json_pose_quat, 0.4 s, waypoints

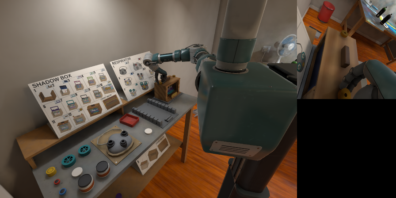R 336 -632 1006, 2 0 -100, -77 -64 -1, 18, tips 15 30 124, 24 63 125, 6 65 125, -10 42 57, -22 41 52. Base. Camera 168 386 1447, 22 -84 -50, -97 -23 -4
{"arm": {"position": [0.336, -0.632, 1.006], "rotation": [0.004, -0.906, 0.423, -0.007], "gripper": 0.018, "thumb": [0.015, 0.030, 0.124], "index": [0.024, 0.063, 0.125], "middle": [0.006, 0.065, 0.125], "ring": [-0.010, 0.042, 0.057], "little": [-0.022, 0.041, 0.052]}, "base": [0.000, 0.000, 0.000]}

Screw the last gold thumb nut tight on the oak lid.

{"arm": {"position": [0.334, -0.632, 1.006], "rotation": [0.003, -0.619, 0.786, -0.004], "gripper": 0.004, "thumb": [0.016, 0.034, 0.123], "index": [0.024, 0.062, 0.124], "middle": [0.007, 0.063, 0.124], "ring": [-0.009, 0.042, 0.056], "little": [-0.021, 0.041, 0.051]}}
